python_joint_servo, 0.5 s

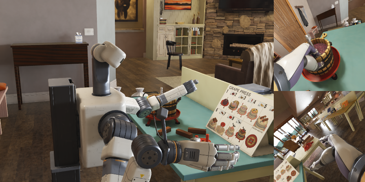R joints -21 37 94 139 89 -80 78, 294 -469 354, 82 53 -21, 55 -83 4, 96, tips 15 -12 123, 21 106 124, 4 106 125, -13 107 122, -28 104 102. L joints 65 29 -26 54 -23 -114 102, 641 555 159, 13 40 -91, 50 -81 -29, 5, tips 17 -34 124, 21 -57 126, 4 -53 125, -13 -52 122, -28 -58 110. Torso joints 595. Base. Camera -154 -1134 714, 29 92 -25, 95 -30 0
right.servo_j([-0.364, 0.647, 1.641, 2.424, 1.559, -1.391, 1.366])
right.gripper.move(0.096)
right.move_thumb(0.015, -0.012, 0.123)
right.move_index(0.021, 0.106, 0.124)
right.move_middle(0.004, 0.106, 0.125)
right.move_ring(-0.013, 0.107, 0.122)
right.move_little(-0.028, 0.104, 0.102)
left.servo_j([1.127, 0.502, -0.456, 0.936, -0.402, -1.984, 1.773])
left.gripper.move(0.005)
left.move_thumb(0.017, -0.034, 0.124)
left.move_index(0.021, -0.057, 0.126)
left.move_middle(0.004, -0.053, 0.125)
left.move_ring(-0.013, -0.052, 0.122)
left.move_little(-0.028, -0.058, 0.110)
torso.move(0.595)
base.move(0.000, 0.000, 0.000)

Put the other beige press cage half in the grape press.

right.servo_j([-0.364, 0.647, 1.640, 2.424, 1.558, -1.390, 1.366])
left.servo_j([1.120, 0.509, -0.454, 0.947, -0.401, -1.987, 1.768])
left.gripper.move(0.000)
left.move_thumb(0.012, -0.046, 0.120)
left.move_index(0.020, -0.048, 0.123)
left.move_middle(0.004, -0.051, 0.124)
left.move_ring(-0.012, -0.049, 0.121)
left.move_little(-0.027, -0.056, 0.109)
